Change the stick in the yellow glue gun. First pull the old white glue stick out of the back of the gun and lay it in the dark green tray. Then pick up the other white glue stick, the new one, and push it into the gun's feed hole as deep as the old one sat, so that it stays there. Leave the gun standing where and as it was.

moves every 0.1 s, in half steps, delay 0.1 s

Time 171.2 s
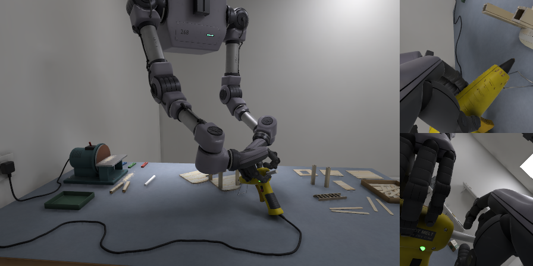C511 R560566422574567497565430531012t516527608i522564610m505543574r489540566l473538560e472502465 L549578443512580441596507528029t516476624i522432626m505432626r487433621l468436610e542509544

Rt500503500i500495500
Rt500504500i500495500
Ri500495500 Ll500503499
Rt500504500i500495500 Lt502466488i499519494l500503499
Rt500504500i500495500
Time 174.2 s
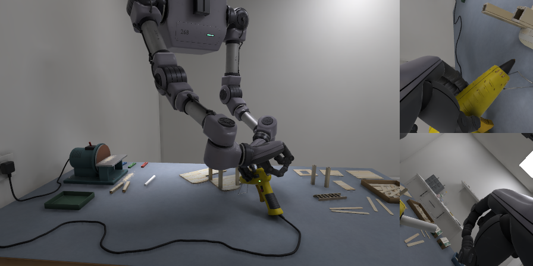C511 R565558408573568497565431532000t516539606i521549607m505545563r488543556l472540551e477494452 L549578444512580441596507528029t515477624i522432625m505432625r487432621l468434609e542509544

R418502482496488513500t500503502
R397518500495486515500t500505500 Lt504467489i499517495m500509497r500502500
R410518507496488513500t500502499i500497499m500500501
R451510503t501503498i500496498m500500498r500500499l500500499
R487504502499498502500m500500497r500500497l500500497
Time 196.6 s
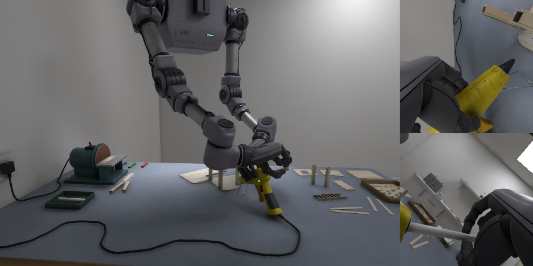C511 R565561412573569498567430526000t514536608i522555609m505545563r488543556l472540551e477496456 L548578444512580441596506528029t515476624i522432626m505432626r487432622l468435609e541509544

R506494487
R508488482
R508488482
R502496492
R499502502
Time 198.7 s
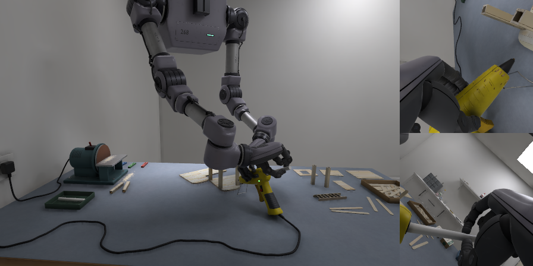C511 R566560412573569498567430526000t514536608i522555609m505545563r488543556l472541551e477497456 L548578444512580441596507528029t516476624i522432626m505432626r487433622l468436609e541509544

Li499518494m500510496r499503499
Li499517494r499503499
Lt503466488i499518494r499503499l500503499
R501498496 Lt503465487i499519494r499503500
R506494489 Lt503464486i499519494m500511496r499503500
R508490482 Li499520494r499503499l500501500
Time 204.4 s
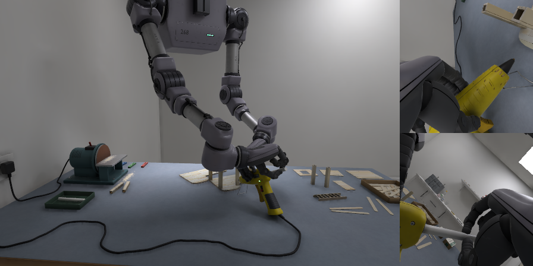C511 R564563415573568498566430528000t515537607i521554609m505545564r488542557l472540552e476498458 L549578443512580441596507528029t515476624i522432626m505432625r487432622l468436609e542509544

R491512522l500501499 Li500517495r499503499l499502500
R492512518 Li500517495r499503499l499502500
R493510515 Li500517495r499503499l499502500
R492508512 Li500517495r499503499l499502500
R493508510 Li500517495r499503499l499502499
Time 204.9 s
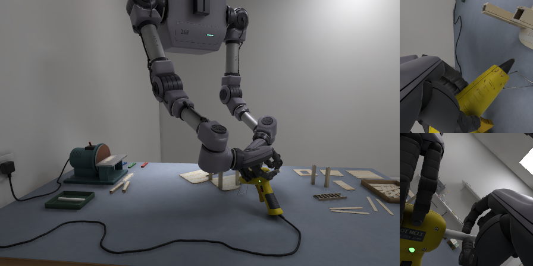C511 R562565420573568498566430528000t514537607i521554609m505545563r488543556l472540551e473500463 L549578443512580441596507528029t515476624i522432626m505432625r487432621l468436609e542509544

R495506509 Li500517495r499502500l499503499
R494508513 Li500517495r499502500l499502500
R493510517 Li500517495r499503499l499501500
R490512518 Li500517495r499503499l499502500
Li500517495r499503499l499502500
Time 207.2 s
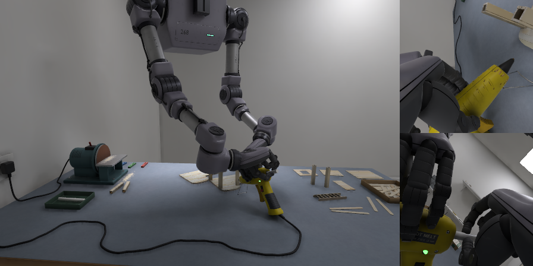C511 R560567423573568498566430528000t514537607i521554609m505545563r488543556l472541551e472502465 L549578443512580441596506528029t515476624i522432626m505431626r487432622l468436609e542509543

Li500517495r499503499l499501500
Li500517495r499503499l499502500
Li500517495r499503499l499502500
Li500517495r499503499l499502500
Rt505516492i499483487 Lt501480495i500511497m500506498r499502500l500501500
Rt501504499i499495498 Lt500495499i500503499m500502499r500501500
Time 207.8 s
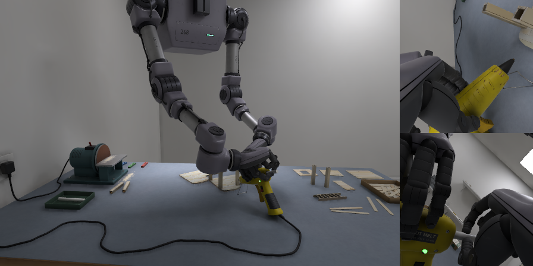C511 R560567422573568498566430528000t515537608i521554610m505545563r488543556l472541551e472502465 L549578443512580441596507528029t515476624i522432626m505431626r487432622l468435609e542509543

Rt500499500i500500501 Lt500501500i500499500m500499500r500499500l500499500
Ri500501500
Rt500500499 Li500499500m500499500r500498500l500498500
Rt500500499i500501499 Lt500500499i500499500m500499500l500498500
Rt500497499i500503499 Lt500503500i500496500m500496500r500496500l499496500
Rt501492501i501509499m500499504r500498504l500499503 Lt500506500i501493500m500493500r499493500l498491500
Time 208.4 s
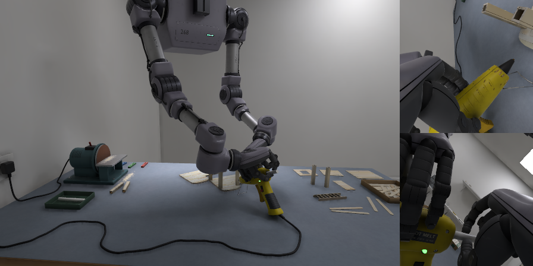C511 R560567422573568498566430528001t515535608i522557610m505545563r488543556l472540551e472502465 L549578444512580441596507528034t515479624i523429626m505429626r487430622l468433609e542509544

Rt501491502m500498507r500499505l501497505 Lt500504500i500495500m500495500r500495500
Rt501495501i501505500m500499509r500499505l501497505 Lt500501500i500498500m500498500
R499494497r500499505l500499505 L499494504t501500500r500499500l499497500
R492478487t500497499i500503500m500501504r500499504l500500504 L497480516t500503500i500496500m500496500r500495500l499495500
R485462474496496501500t500493501i501507500r500499504 L495464528t500507500i501493500m500493500r499492500l498492500
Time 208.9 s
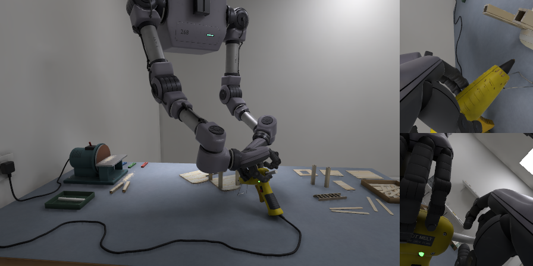C511 R560566422573568498566430528012t516527609i522565609m505543572r488541562l473537556e472502465 L549577444512580441596507528044t515483624i523424626m505424626r487424622l466424609e541509544

R485446462489490501500t500490501i501510500m500500502 L492448539t500510500i501490500m500490500r499490500l498490500
R488436452481482500500t500489503i501511501 L490438545t500511500i501490500m500489500r499489500l498491500
R491434444477478501500t500490506i501511506 L490432549t500511500i501489500m500489500r499489500l498492499
R492436445477478501500t500489511i501508509 L490432551t500511500i501489500m500489500r499489500l498492497
R494444452479480500500t500489512i501510513 L490438545t500511500i501489500m500489500r499489500l498491496
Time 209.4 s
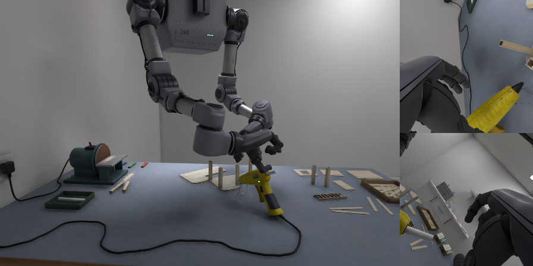C511 R557550410573569498562436546035t515512614i524580613m505543574r489540566l473538559e470501461 L546561456512580441596506528074t515498625i525408626m505408626r485408622l463409608e537508558

R495456463484484499500t500490508i501507510 L492450537t500511499m500489499r499490500
R496478480491490501500t500491504i501507506 L496472520t500509498i501492498m500491499r499492500l498491496
R499494496t500490501i501511502 Lr500495500
R502500501500500500500t500490500i501513500 Lm500497500
Rt500492499i501511499
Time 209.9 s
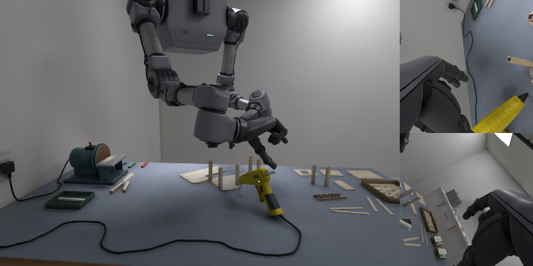C511 R556543404573569498556442558059t515495624i525596626m505543574r489540566l473538559e471497454 L545553462512580441596507528096t515512623i526395624m505395625r484394622l461400604e536506567

Rt500494499
hold
hold
hold
hold
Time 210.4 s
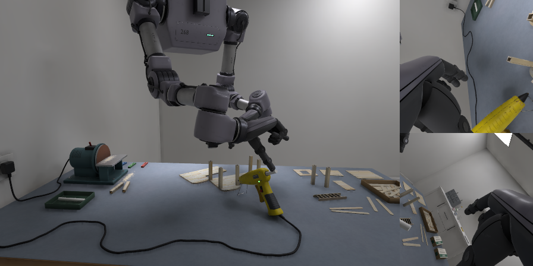C511 R556543404573569498557441558071t515488623i526605625m505543574r489540566l473538559e471497454 L545553462512580441596507528096t515512623i526394624m505394625r484394622l461399604e536506567

hold
hold
hold
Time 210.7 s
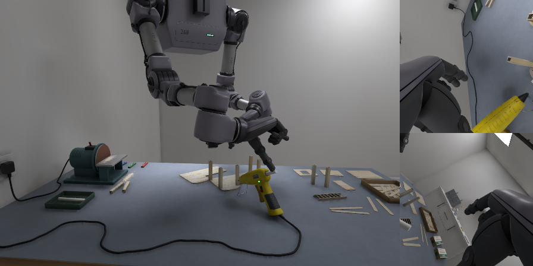C511 R556543404573569498557441558071t515488623i526605625m505543574r489540566l473538559e471497454 L545553462512580441596507528096t515512623i526394624m505394625r484394622l461399604e536506567

hold
hold
hold
hold
hold
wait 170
done
